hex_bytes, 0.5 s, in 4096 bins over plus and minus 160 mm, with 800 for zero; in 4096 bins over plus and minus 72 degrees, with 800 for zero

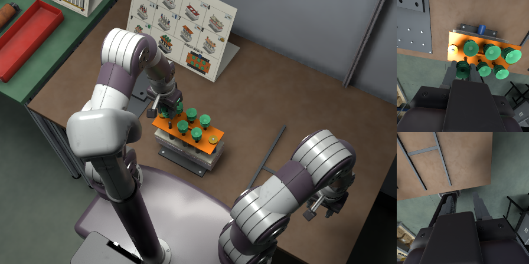R 296 1328 449, -1 100 -1, 86 0 -51, 46. L -138 1325 764, -1 100 1, 86 1 -51, 30. Base. Camera 1573, -3 89 46, 100 3 0

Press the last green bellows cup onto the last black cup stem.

8067FB8008008008008287FC8658988067F57FEFF6800800800
